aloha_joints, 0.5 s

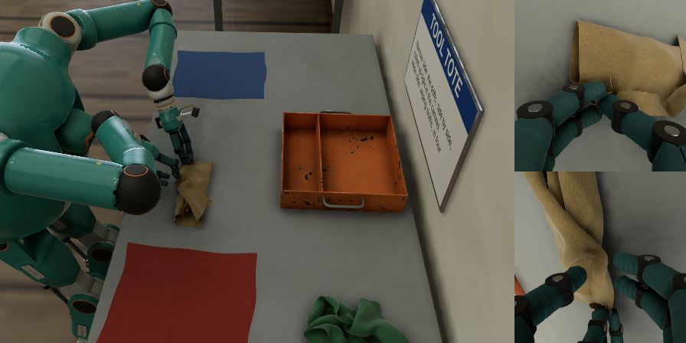R joints 103 38 -90 138 48 -90 -49, 364 -6 57, 50 13 -85, -86 12 -49, 22, tips 0 -20 146, 12 19 146, -12 19 147. L joints 72 68 -67 138 -126 62 6, 390 89 36, 31 -40 -86, -1 -91 42, 0, tips 0 7 146, 12 -4 147, -12 -5 147. Torso joints 441. Base. Camera 633 -927 1022, -3 70 -71, 100 4 0
[1.265, 1.182, -1.164, 2.413, -2.195, 1.079, 0.097, 0.00, 0.000, 0.007, 0.146, 0.012, -0.004, 0.147, -0.012, -0.005, 0.147, 1.793, 0.657, -1.564, 2.406, 0.830, -1.563, -0.850, 0.18, 0.000, -0.020, 0.146, 0.012, 0.019, 0.146, -0.012, 0.019, 0.147, 0.441, 0.000, 0.000, 0.000]

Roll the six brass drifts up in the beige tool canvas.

[1.269, 1.183, -1.162, 2.415, -2.193, 1.082, 0.099, 0.00, 0.000, 0.001, 0.143, 0.012, 0.002, 0.145, -0.012, -0.001, 0.145, 1.824, 0.673, -1.443, 2.273, 1.113, -1.585, -0.759, 0.18, 0.000, -0.020, 0.146, 0.012, 0.019, 0.146, -0.012, 0.019, 0.147, 0.440, 0.000, 0.000, 0.000]
